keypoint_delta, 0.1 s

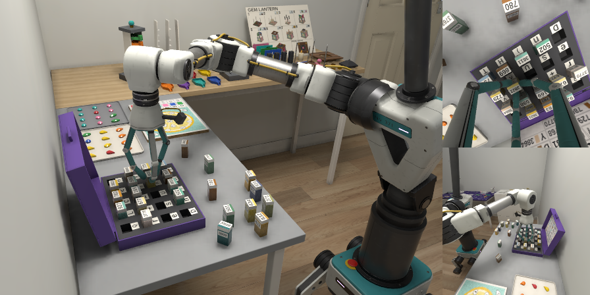R -168 534 788, -2 100 -1, -59 -2 -80, 19, tips 0 -17 199, 12 7 198, -14 8 199. Base. Camera 594, 1 49 87, 100 -3 0

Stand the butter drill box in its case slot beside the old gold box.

R500505500492500488510501512t500506498i495496498m507493497 B500500500
